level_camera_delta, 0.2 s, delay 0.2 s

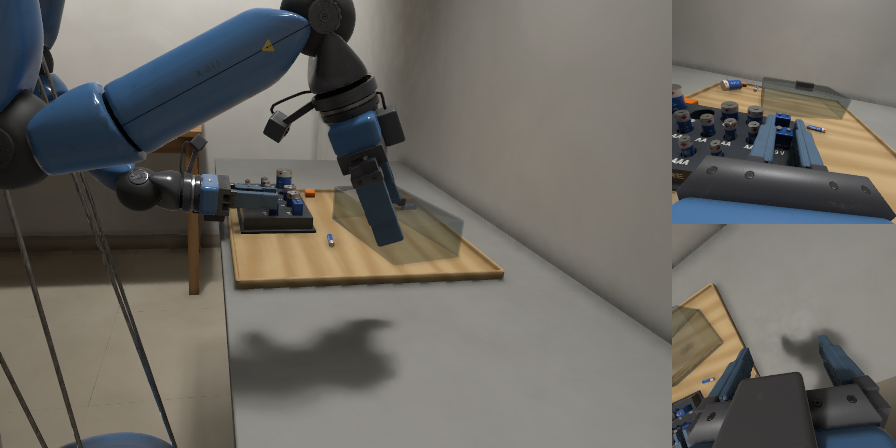R 71 183 591, 41 91 8, -7 12 -99, 94. L -101 278 939, 97 7 23, 23 0 -97, 25. Base. Camera 1121, 2 32 95, 100 -7 0

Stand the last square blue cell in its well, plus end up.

R500500500 L500502500500500500515 B500500500
